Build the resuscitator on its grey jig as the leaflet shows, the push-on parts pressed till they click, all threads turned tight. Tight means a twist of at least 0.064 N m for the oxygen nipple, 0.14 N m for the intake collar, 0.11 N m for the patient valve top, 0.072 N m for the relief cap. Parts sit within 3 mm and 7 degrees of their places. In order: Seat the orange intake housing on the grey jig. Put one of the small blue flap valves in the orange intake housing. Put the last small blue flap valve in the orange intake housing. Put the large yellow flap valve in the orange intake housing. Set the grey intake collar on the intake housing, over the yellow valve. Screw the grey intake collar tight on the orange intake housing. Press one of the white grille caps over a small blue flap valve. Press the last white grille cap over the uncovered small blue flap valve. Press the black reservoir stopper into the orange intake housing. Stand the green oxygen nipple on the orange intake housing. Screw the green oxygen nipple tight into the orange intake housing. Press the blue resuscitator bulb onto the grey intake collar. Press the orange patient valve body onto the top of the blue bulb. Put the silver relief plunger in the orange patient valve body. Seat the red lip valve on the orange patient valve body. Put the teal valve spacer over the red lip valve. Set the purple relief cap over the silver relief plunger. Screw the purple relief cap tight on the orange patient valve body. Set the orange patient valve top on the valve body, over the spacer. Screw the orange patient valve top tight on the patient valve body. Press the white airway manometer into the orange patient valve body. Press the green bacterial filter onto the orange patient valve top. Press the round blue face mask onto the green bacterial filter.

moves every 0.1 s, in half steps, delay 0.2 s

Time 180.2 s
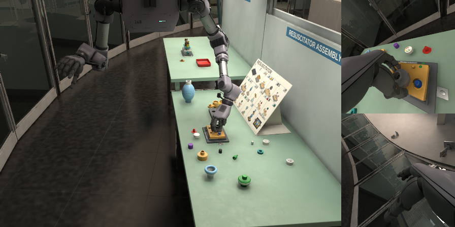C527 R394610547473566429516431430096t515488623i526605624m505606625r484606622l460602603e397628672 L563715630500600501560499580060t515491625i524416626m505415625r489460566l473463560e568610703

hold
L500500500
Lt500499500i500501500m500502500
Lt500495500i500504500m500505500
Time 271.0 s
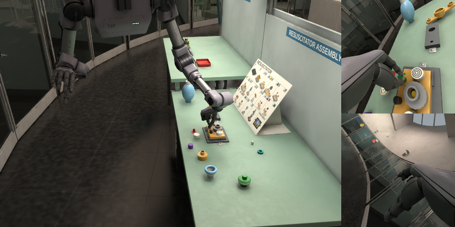C527 R403611509500566424540431440096t515488623i526605624m505606625r484606622l460602603e361628627 L552713635500600500569501428000t515464624i521443626m505455562r488457556l472460551e517629664

L502500499499442498500t500504500i501495499m500502507r500501505l501502505
L503500501500412500500i500497500m500501508r500501505l501502506
L504498502498398501500i500499500m500500506r500501505l500501505
L501498502498396501500m500500505r500501505l500500504
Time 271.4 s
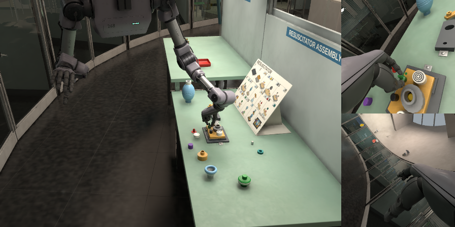C527 R403611509500566424540431440096t515488623i526605624m505606625r484606622l460602603e361628627 L552713635501600500589499455006t515469625i522439625m505457568r488458560l473462554e520627667

L500500500498396501500m500500503r500501504l500500502
L502500499498392501500r500501502
L502500503498394501500
L502500503497394499500
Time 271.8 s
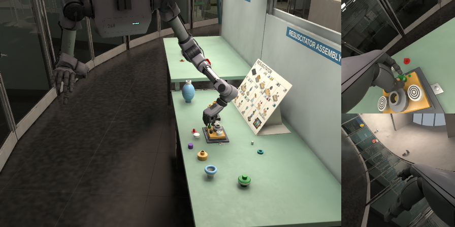C527 R403611509500566424540431440096t515488623i526605624m505606625r484606622l460602603e361628627 L552713635501600501595499531006t515469625i522438625m505457574r489459565l473462559e529621683

L501500502497396499500
L499500503497398499500l500500501
L499500503497406499500
L499500503499412498500
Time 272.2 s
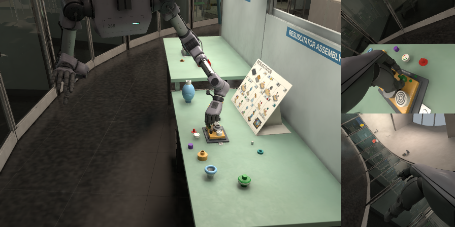C527 R403611509500566425540431440096t515488623i526605624m505606625r484606622l460602603e361628627 L553713635500600501545499589007t515469625i522438625m505457574r489460566l473462559e528613701

L498500501499420498500
L498500501498428497500
L498500501498434497500
L498500501499436498500
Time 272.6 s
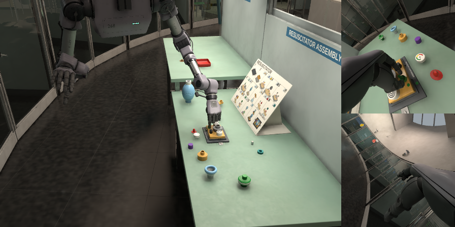C527 R403611509500566424540431440096t515488623i526605624m505606625r484606622l460602603e361628627 L553713636499600501482499598007t515469625i522438625m505457574r489460566l473462560e515613710

L497500499501438497500
L499500498501436497500
L497500499499430498500
L497500499501424497500
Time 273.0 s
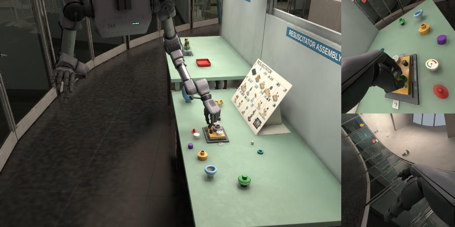C527 R403611509500566424540431440096t515488623i526605624m505606625r484606622l460602603e361628627 L553713636499600500439499579007t515469625i522438625m505457574r489460566l473462560e501618709

L499502498501416497500
L499500498499406498500
L500500500499400498500
L498500501502394499500
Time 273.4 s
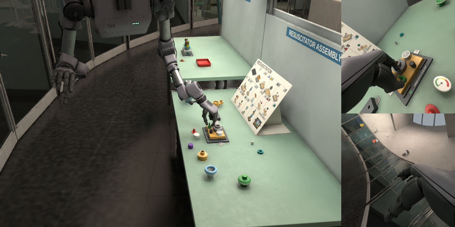C527 R403611509500565424540431440096t515488623i526605624m505606625r484606622l460602603e361628627 L552713636500600500405500530007t515469625i522438625m505457574r489460566l473462560e491622703

L497500499502394499500
L496500498500394500500
L497500499501412502500
L499500498504452502500
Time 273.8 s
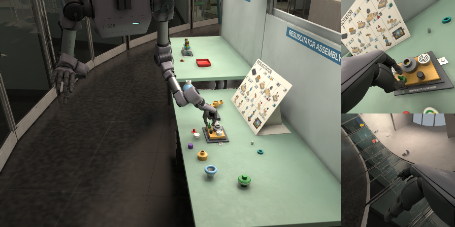C527 R403611509500565424540431440096t515488623i526605624m505606625r484606622l460602603e361628627 L552713636501600499411500454007t515469625i522438625m505457574r489460566l473462560e487629688

hold
L497502502501498502500
hold
hold
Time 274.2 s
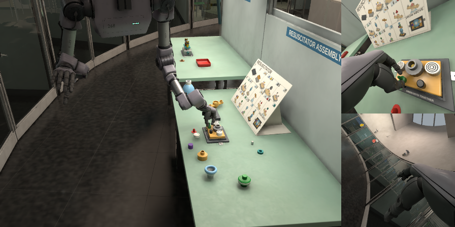C527 R403611509500566424540431440096t515488623i526605624m505606625r484606622l460602603e361628627 L552713636500600500430500429007t515469625i522438625m505457574r489460566l473462560e489631678

Lt500497500i500502500
L500500500500502500500t500494500i499504500
Li500505500
L500500500500502500500t500495500i499505500
L500500500500502500500i499505500
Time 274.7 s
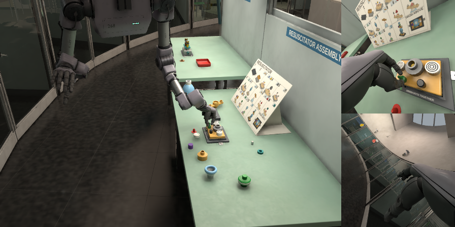C527 R403611509500566424540431440096t515488623i526605624m505606625r484606622l460602603e361628627 L552713636500600500429500429002t515465625i522440626m505457574r489460566l473462560e489631678

L500500500500506500500t500500499i499505500
L500500500500514500500t501496499i500503499
L501500502500526500500t501491497i499507497m500500498r500500499l500500498
L501502502500558500500t501487496i499509495m500500497r500500497
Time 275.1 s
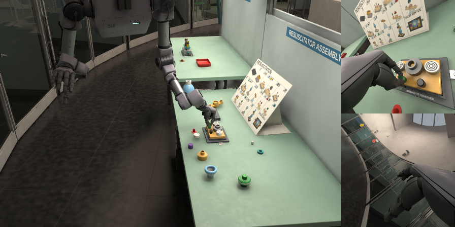C527 R403611509500566424540431440096t515488623i526605624m505606625r484606622l460602603e361628627 L552713636500600500427500432000t515464625i521444626m505457574r489460566l473462560e489631679

L501502502500588500500t501490497i499507497m500500497l500500497
L502500503500602500500t501490497i499508497m500500497r500500497
L502500503500606500500t501489496i499509496m500500497r500500497l500500498
L504500502498606501500t502487496i499510496m500500497l500500498
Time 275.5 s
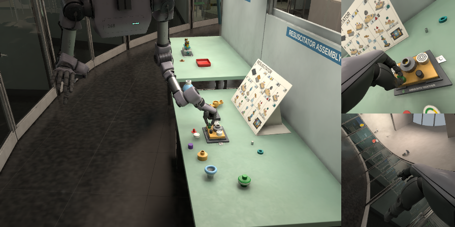C527 R403611509500566424540431440096t515488623i526605624m505606625r484606622l460602603e361628627 L552713636500600500403500475000t515462624i521445625m505457571r489460563l473462557e486629688

L504500502498602501500m500500497r500500497l500500498
L504500502497586499500t502488496m500500497r500499497l500500498
L504500502497572499500m500500497l500499498
L506500501500568500500
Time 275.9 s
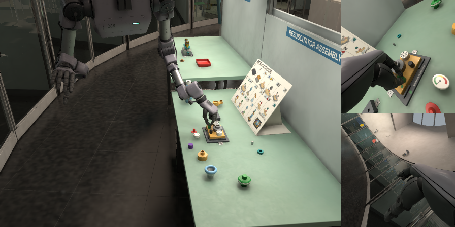C527 R403611509500566425540431440096t515488623i526605624m505606625r484606622l460602603e361628627 L552713636500600501413500550000t515462624i521445625m505457567r489460559l473462555e492622704

L506500501500566500500m500499498r500499498l500499498
L506500501500562500500
L504500500500562500500
L504500500501564502500m500499499r500499499l500499499
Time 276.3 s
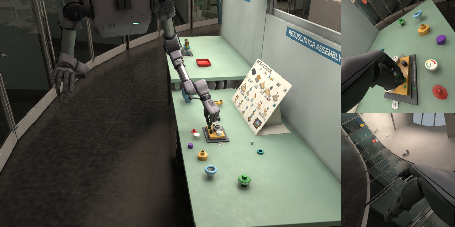C527 R403611509500566424540431440096t515488623i526605624m505606625r484606622l460602603e361628627 L552713636500600500448500586000t515462624i521445625m505456564r488459557l473461553e500618709

L504500500501568502500
L504502500500572500500
L503502498500582500500
L503500498501590502500
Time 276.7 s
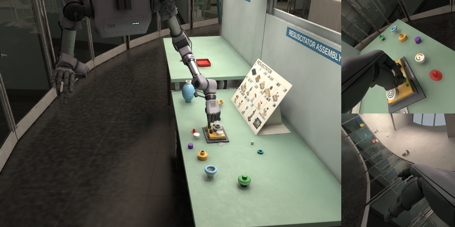C527 R403611509500566424540431440096t515488623i526605624m505606625r484606622l460602603e361628627 L552713636500600500495500600000t515462624i521445625m505455563r488457556l472460551e514613711

L502500496501598502500
L502500496499606503500
L502500496499606503500
L501500494501604502500
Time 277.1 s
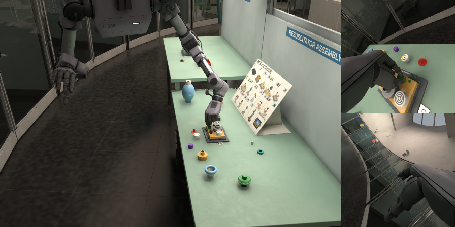C527 R403611509500566424540431440096t515488623i526605624m505606625r484606622l460602603e361628627 L552713636501600500560499580000t515462624i521445625m505455563r488457556l472460551e527613702

L500500496503606501500
L500500496503604501500
L498500497501604502500
L498500497500606500500
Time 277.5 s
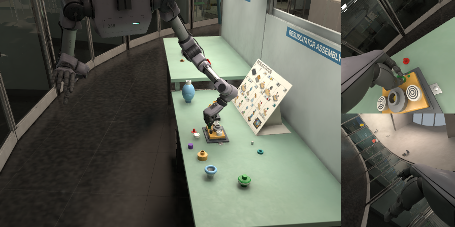C527 R403611509500565424540431440096t515488623i526605624m505606625r484606622l460602603e361628627 L552713636500600500599500513000t515461624i521445625m505455563r488457556l472460551e529620684

L496500498502606499500
L496500498503594501500
L496500498503558501500
hold
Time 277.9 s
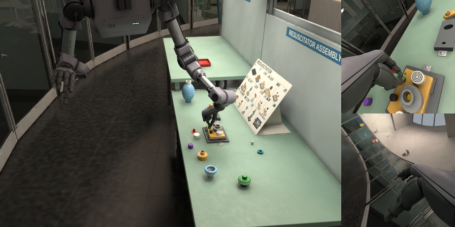C527 R403611509500565424540431440096t515488623i526605624m505606625r484606622l460602603e361628627 L552713636500600499580499439000t515462624i521445625m505455563r488457556l472460551e521627668

hold
Lt501489496l500500499
Lt500495498i499505498
Lt500501500i500499500l500500501
L498500497500498500500l500500501
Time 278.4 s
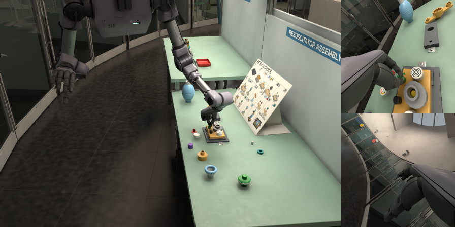C527 R403611509500566424540431440096t515488623i526605624m505606625r484606622l460602603e361628627 L552713636500600500568500427000t515462624i521445625m505455563r488457556l472460551e517629665

Li500499500
L499500498500496500500t500501500i500499500
L499500498500494500500i500499500
L500500500500488500500t500504500i500496500
L500500500500474500500i500496500
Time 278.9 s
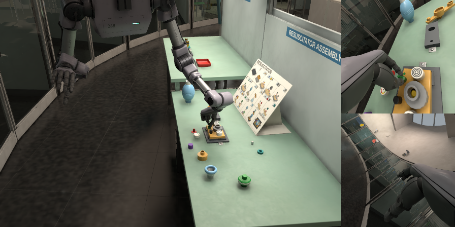C527 R403611509500566424540431440096t515488623i526605624m505606625r484606622l460602603e361628627 L552713635500600500569500428000t515464624i521443625m505455563r488457556l472460552e517629665

L503500501500442500500m500500501r500500501
L503500501500408500500t500502500i500499500m500501505r500502505l500502503
L503498501500394500500m500502507r500501505l500501504
L501500502498392501500m500502508r500501505l500501505
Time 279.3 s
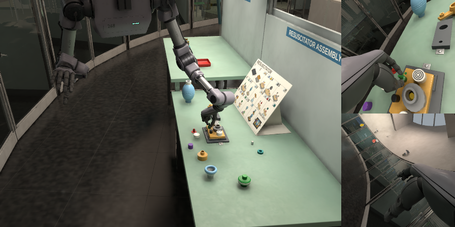C527 R403611509500565424540431440096t515488623i526605624m505606625r484606622l460602603e361628627 L552713635500600500585500447005t515467624i522439625m505455563r488457556l472460552e521627667

L501500502498392501500m500500506r500501505l500501505
L503498501498394501500m500500504r500501505
L501500502497394499500
L501500502497392499500m500500501l500500501
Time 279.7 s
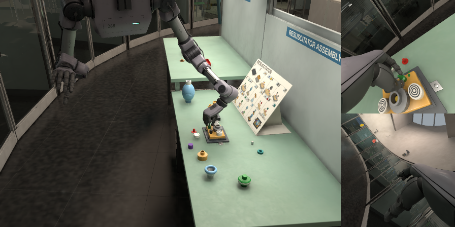C527 R403611509500566425540431440096t515488623i526605624m505606625r484606622l460602603e361628627 L552713635501600501597499525005t515468624i522439625m505457572r489459562l473462557e529621683

L499500503497392499500r500500501
L500500504497396499500
L499500503497406499500
L499500503499414498500
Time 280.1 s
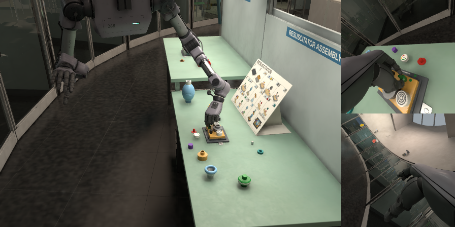C527 R403611509500566425540431440096t515488623i526605624m505606625r484606622l460602603e361628627 L553713635500600501549499587006t515468624i522439625m505457574r489460566l473462559e527613702

L498500501499424498500
L497500499498432497500
L498500501498436497500
L498500501499436498500
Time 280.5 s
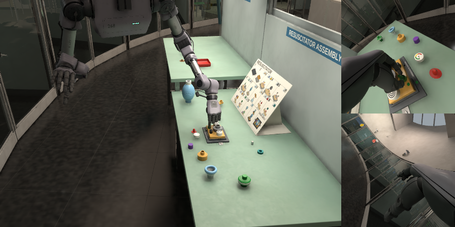C527 R403611509500566424540431440096t515488623i526605624m505606625r484606622l460602603e361628627 L553713636499600501486499599006t515468624i522439625m505457574r489460566l473462559e514614710

L497500499499436498500
L496500498501438497500
L497502499501432497500
L499502498501418497500
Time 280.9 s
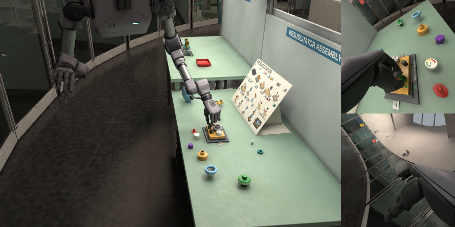C527 R403611509500565424540431440096t515488623i526605624m505606625r484606622l460602603e361628627 L553713636499600500441499581006t515468624i522439625m505457574r489460566l473462559e500618709

L499500498499404498500
L499498498499396498500
L498500501501392497500
L497500499502390499500
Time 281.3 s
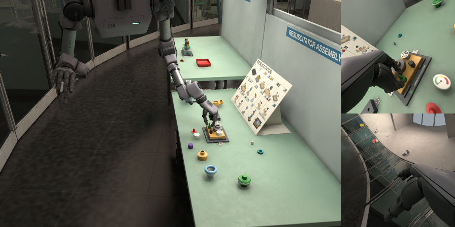C527 R403611509500565424540431440096t515488623i526605624m505606625r484606622l460602603e361628627 L552713636499600500406499533006t515468624i522439625m505457574r489460566l473462559e491623702

L496500498500392500500
L499500498501394502500
L497500499501406502500
L499500498503448501500
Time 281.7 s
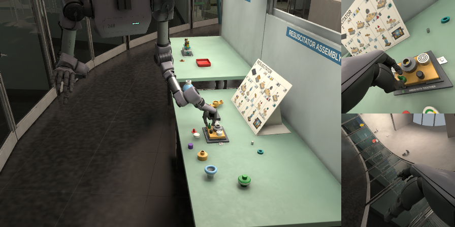C527 R403611509500565424540431440096t515488623i526605624m505606625r484606622l460602603e361628627 L552713636501600499411500454006t515468624i522439625m505457574r489460566l473462559e487629686

hold
hold
L498500501501500502500
hold
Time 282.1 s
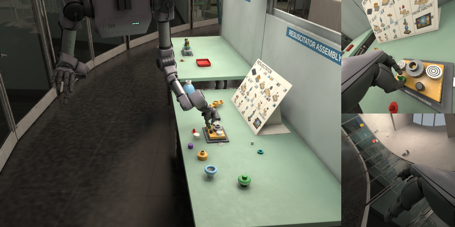C527 R403611509500565424540431440096t515488623i526605624m505606625r484606622l460602603e361628627 L552713636501600500439501421006t515468624i522439625m505457574r489460566l473462559e491632675

hold
L500502500t500498500i500502500
Lt500495500i499504500
L502500499500502500500i499504500
Lt500496500i499505500
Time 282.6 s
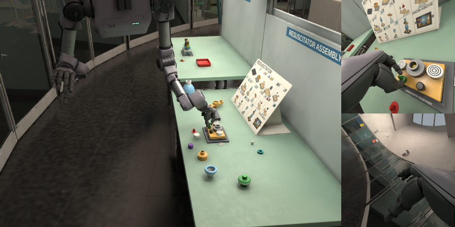C527 R403611509500566424540431440096t515488623i526605624m505606625r484606622l460602603e361628627 L552713636500600500439500421005t515468624i522439625m505457574r489460566l473462559e491632675

L500500500500502500500t500496500i499505500
L500500500500504500500t500501500i499505500
L498500501498514501500t501497499i500503499
L498502501498528501500t501492498i499507497m500500499r500500498l500500499
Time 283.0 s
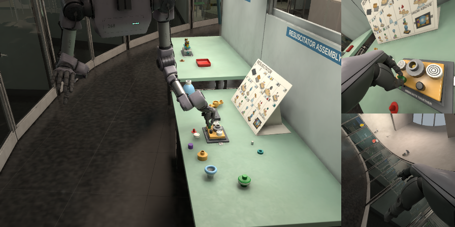C527 R403611509500566424540431440096t515488623i526605624m505606625r484606622l460602603e361628627 L552713636500600501438501422000t515464625i521444626m505457574r489460566l473462559e491632675

L501502502500558500500t501488496i499510495m500500497r500500497l500500497
L501502502500590500500t501488496i499511495
L502500503500604500500m500500497r500500497
L502500503500610500500m500500497r500500497l500500498
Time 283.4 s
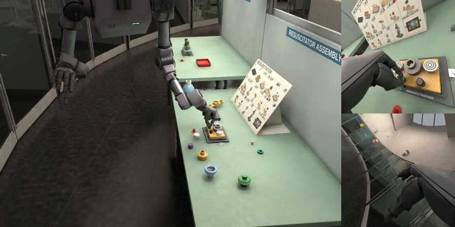C527 R403611509500565424540431440096t515488623i526605624m505606625r484606622l460602603e361628627 L552713636500600500420500439000t514463624i521446625m505456573r489460564l473462558e488631681

L501500502499608498500t502488496m500500497l500500498
L502500503497608499500m500500497r500500497l500500498
L502500503498596501500m500500497l500500498
L504500502500582500500
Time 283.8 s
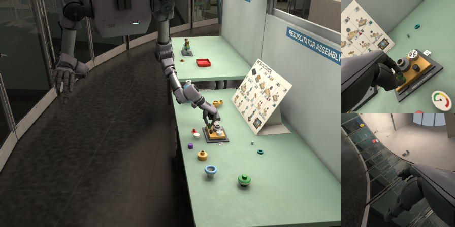C527 R403611509500566424540431440096t515488623i526605624m505606625r484606622l460602603e361628627 L552713636500600501401500514000t514463624i521446625m505456569r489460561l473462555e488625698

L503500501500574500500m500500497r500499498l500499498
L504500502500566500500
L506500501500562500500
L506500501500560500500m500499498r500499498l500499499
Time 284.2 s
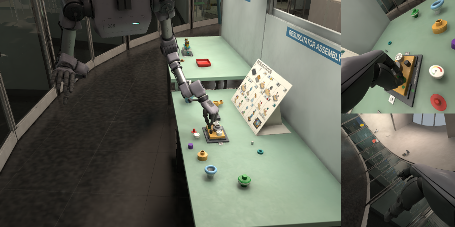C527 R403611509500566424540431440096t515488623i526605624m505606625r484606622l460602603e361628627 L552713636500600500430500571000t514463624i521446625m505456566r488459558l473462553e496619707

L506502501501564502500
L504502500501566502500
L504502500501570502500
L504502500501576502500
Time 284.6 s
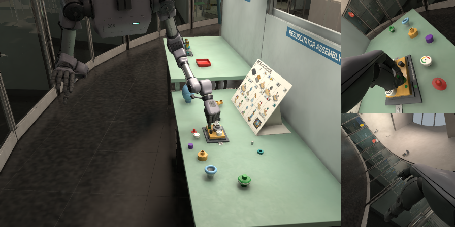C527 R403611509500566424540431440096t515488623i526605624m505606625r484606622l460602603e361628627 L552713636500600500469500595000t515463624i521446625m505456563r488458556l472461552e507616710

L503502498501584502500
L503500498498594501500
L503500498498602501500
L502500496501608502500
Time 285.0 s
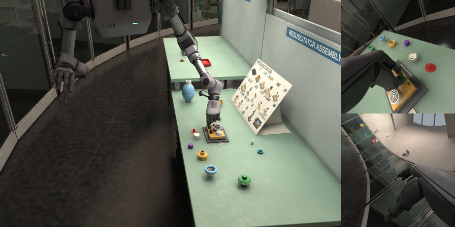C527 R403611509500566424540431440096t515488623i526605624m505606625r484606622l460602603e361628627 L552713636500600501526499597000t515463624i521446625m505455563r488458556l472461552e523612707

L502500496501606502500
L501500494501608502500
L500500496500608500500
L500500496502610499500
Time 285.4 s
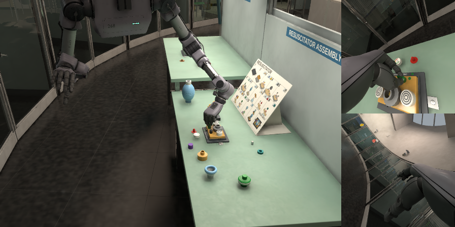C527 R403611509500565424540431440096t515488623i526605624m505606625r484606622l460602603e361628627 L552713636500600500587500550000t515462624i521445625m505455563r488458556l472461552e530617691

L500500496502608499500
L498500497503606501500
L498500497503604501500
L498500497503572501500
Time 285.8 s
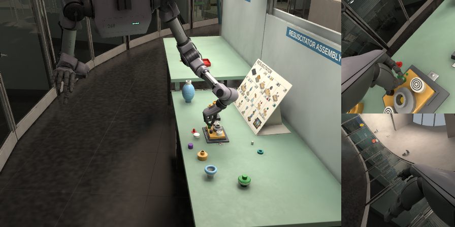C527 R403611509500565424540431440096t515488623i526605624m505606625r484606622l460602603e361628627 L552713636500600499596499471000t515462624i521445625m505455563r488458556l472461552e525625672

L497500495502528499500
hold
hold
Lt499491497i499509497r500499500l500499499
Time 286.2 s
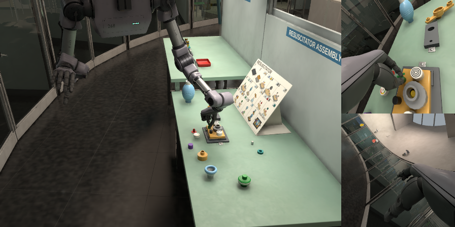C527 R403611509500566424540431440096t515488623i526605624m505606625r484606622l460602603e361628627 L552713636500600500568500427000t516462624i521446625m505455563r488458556l472461552e517629664

Lt500496499i500504499
Lt500501500i500499500r500501500l500501500
Lr500501500l500501501
Lt500501500
Lt500501500i500500499
Lt500502500i500498500
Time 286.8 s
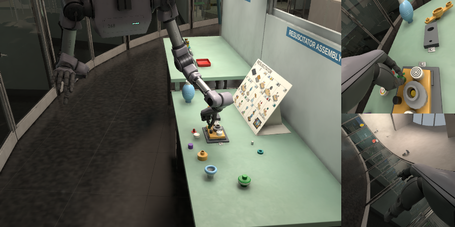C527 R403611509500566424540431440096t515488623i526605624m505606625r484606622l460602603e361628627 L552713635500600500568500427000t516464624i521444626m505455563r488458556l472461552e516629664

Lt500504500i501496500
hold
Lt500502500
Li500499500m500501504r500501504l500501503
L499496503t499501500i500499500m500502507r500501505l500501505
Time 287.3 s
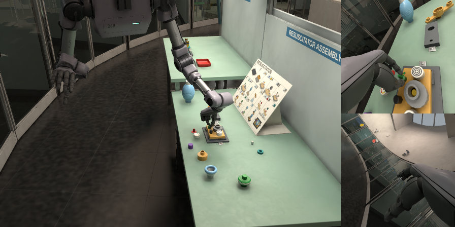C527 R403611509500566424540431440096t515488623i526605624m505606625r484606622l460602603e361628627 L552713635500600500568500427004t516467624i522440625m505455563r488458556l472461552e516629664

L501492502m500502508r500500507
L501486502m500500506r500501506l500501504
L500478500t500501500m500499505r500501505l500501503
L500474500t500501500
